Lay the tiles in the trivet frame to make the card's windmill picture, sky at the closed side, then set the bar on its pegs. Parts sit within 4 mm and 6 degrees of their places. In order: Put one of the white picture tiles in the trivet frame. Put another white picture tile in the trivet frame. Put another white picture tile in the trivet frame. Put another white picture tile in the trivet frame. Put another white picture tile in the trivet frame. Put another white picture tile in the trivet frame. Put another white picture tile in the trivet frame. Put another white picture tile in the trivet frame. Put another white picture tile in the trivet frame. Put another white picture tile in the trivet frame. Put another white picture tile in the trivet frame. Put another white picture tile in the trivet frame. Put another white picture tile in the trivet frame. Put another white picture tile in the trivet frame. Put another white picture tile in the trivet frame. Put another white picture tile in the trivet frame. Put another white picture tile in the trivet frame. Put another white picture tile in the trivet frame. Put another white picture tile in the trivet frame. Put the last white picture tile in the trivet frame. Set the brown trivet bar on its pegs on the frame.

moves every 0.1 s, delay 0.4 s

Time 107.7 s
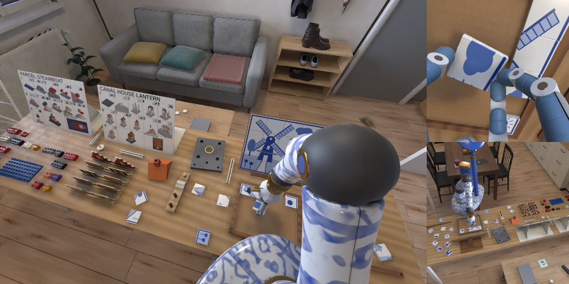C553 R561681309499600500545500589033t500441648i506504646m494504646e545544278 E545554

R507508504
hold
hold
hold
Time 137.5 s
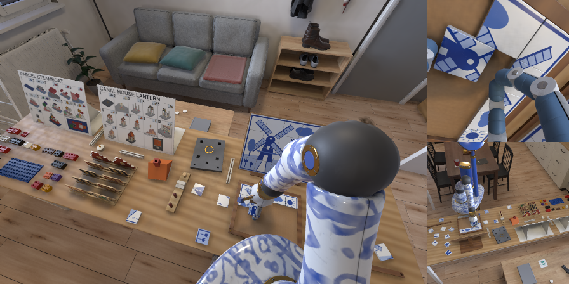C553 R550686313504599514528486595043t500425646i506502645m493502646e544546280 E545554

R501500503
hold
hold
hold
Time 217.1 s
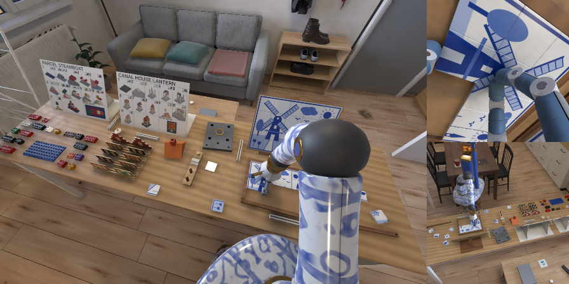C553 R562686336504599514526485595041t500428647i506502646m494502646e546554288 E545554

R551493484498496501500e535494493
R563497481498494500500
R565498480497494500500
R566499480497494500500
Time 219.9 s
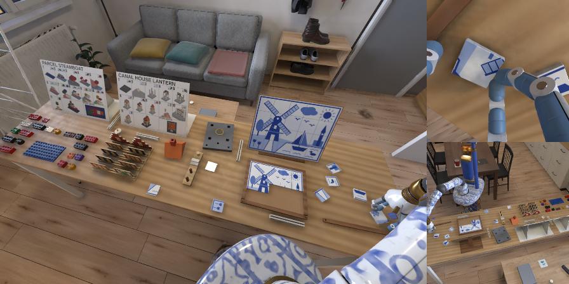C553 R677689301500600499486501599040t500429647i506502646m494502646e615583271 E545554

R500505500
hold
hold
hold
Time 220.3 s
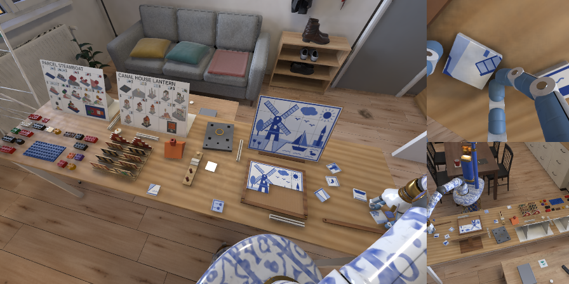C553 R677692303500600499486501599040t500429647i506502646m494502646e616586271 E545554

Rt500507501
hold
Rt500507501
Rt500507501
Rt500507501
Rt500507501
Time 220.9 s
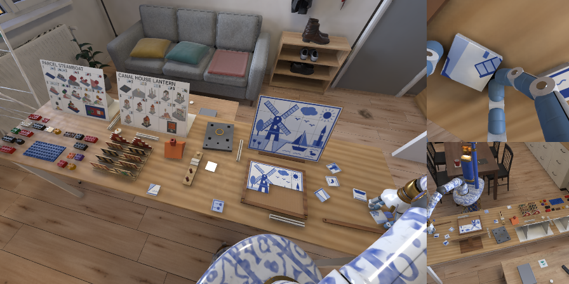C553 R677693303500600500486500599039t500430647i506502646m494502646e616587271 E545554

Rt500508501
hold
hold
R496492501t500506500
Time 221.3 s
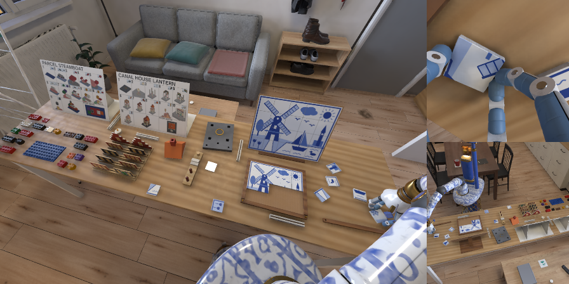C553 R677692303500600499486501599034t500439649i506502646m494502646e616587272 E545554

R489482502
R473476504500502500500
R457476507500504500500
R445482509500506500500
R439489509500507500500
R437494510500507501500e463471511
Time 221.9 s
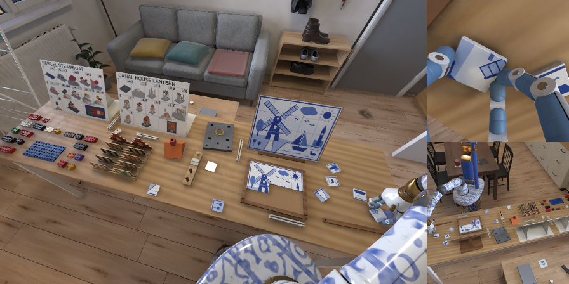C553 R674688303500600499486501599033t500441649i506504646m494504646e612579272 E545554

R436497510500508501500
R436498510499508501500
R436499510499508501500
R436500510500508501500
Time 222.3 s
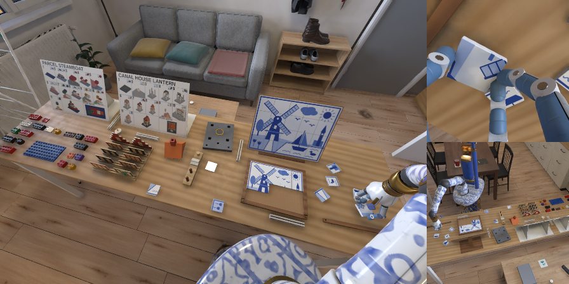C553 R654682307501600500494500600033t500441649i506504646m494504646e601566274 E545554

R437500510500509501500
R437500510500508501500
R437500510500508501500
R437501510500507501500
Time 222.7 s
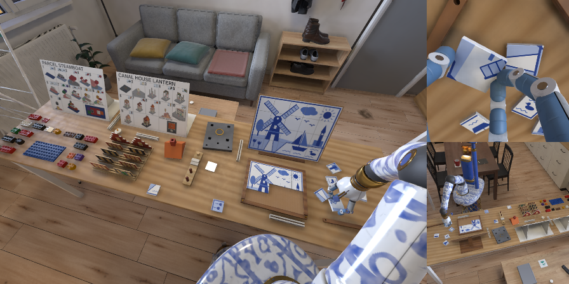C553 R624681312501600499507500600033t500441649i506504646m494504646e582554279 E545554

R438502510500507501500
R445504509499506500500
R455505508500504500500
R470509507500502501500
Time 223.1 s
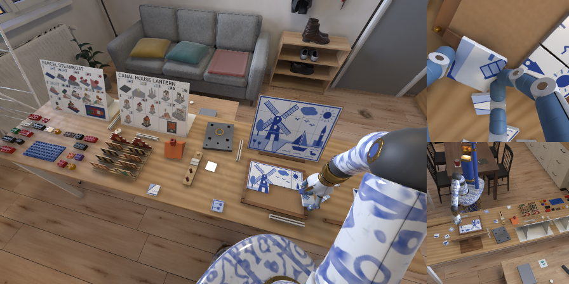C553 R597681316501600500519500598033t500441649i506504646m494504646e566550282 E545554

R484511506
R494508504
hold
R500500500
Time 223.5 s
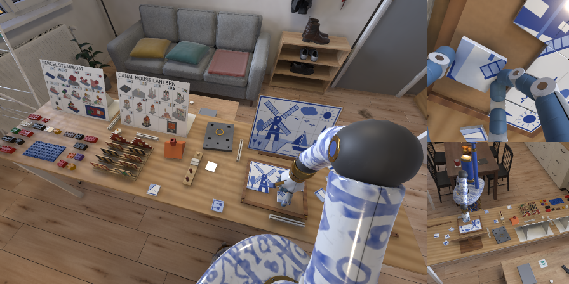C553 R577682320501600499526500596033t500441649i506504646m494504646e556550284 E545554

hold
R501500501
R502501503
R502502505
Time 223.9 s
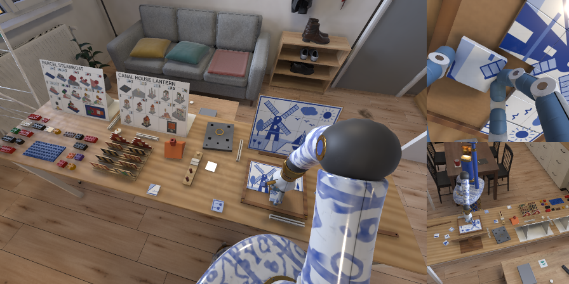C553 R572686321500600499527501596033t500441649i506504646m494504646e554552286 E545554

R502504506
R501505506
R501505504
R500504502
